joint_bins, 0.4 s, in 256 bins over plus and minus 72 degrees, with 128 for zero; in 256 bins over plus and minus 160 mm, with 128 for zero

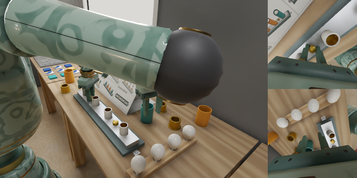R joints 64 75 -78 117 -133 94 132, 374 -369 948, 1 -1 -100, -89 46 -1, 38. L joints 77 10 -108 88 95 -81 -144, 402 6 846, 1 0 -100, -95 -32 -1, 24. Torso joints 390. Base. Camera -55 -611 1298, 70 53 -48, 61 -79 2

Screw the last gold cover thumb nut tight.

129 127 128 125 129 127 120 167 128 128 128 128 128 128 127 87 128 128 128 128
